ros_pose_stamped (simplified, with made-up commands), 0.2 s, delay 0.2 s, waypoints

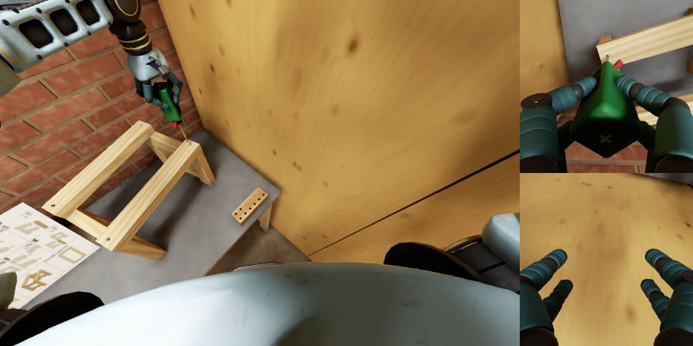R 445 -60 1558, 35 -28 -90, 64 77 1, 78, tips 19 -47 131, 19 47 131, -19 47 131, -19 -47 131. L 599 197 1259, 2 0 -100, -64 77 -2, 16, tips 21 15 128, 19 -17 129, -19 -16 129, -19 17 129. Base. Camera 122 -8 1596, 51 -7 -86, -13 -99 0
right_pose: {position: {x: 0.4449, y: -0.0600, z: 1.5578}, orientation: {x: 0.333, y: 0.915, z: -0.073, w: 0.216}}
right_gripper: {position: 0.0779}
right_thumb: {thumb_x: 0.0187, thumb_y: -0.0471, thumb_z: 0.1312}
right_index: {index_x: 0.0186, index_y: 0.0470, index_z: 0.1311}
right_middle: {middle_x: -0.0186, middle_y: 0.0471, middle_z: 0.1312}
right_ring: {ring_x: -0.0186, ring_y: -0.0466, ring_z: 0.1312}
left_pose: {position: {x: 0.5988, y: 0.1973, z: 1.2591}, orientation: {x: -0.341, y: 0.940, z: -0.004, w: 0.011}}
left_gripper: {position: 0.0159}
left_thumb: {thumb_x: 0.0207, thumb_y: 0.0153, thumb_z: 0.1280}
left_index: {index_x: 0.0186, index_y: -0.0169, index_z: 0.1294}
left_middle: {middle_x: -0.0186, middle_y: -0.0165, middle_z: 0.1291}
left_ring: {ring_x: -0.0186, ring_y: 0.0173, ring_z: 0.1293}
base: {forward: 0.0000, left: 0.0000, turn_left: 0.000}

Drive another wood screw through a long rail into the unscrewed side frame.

right_pose: {position: {x: 0.4443, y: -0.0601, z: 1.5579}, orientation: {x: 0.335, y: 0.914, z: -0.074, w: 0.215}}
right_gripper: {position: 0.0774}
right_thumb: {thumb_x: 0.0188, thumb_y: -0.0469, thumb_z: 0.1312}
right_index: {index_x: 0.0186, index_y: 0.0466, index_z: 0.1311}
right_middle: {middle_x: -0.0186, middle_y: 0.0469, middle_z: 0.1311}
right_ring: {ring_x: -0.0186, ring_y: -0.0469, ring_z: 0.1312}
left_pose: {position: {x: 0.5983, y: 0.1940, z: 1.2525}, orientation: {x: -0.340, y: 0.940, z: -0.002, w: 0.011}}
left_gripper: {position: 0.0019}
left_thumb: {thumb_x: 0.0187, thumb_y: -0.0194, thumb_z: 0.1042}
left_index: {index_x: 0.0186, index_y: 0.0325, index_z: 0.0823}
left_middle: {middle_x: -0.0186, middle_y: 0.0323, middle_z: 0.0822}
left_ring: {ring_x: -0.0186, ring_y: -0.0326, ring_z: 0.0822}
base: {forward: -0.0001, left: -0.0001, turn_left: -0.001}
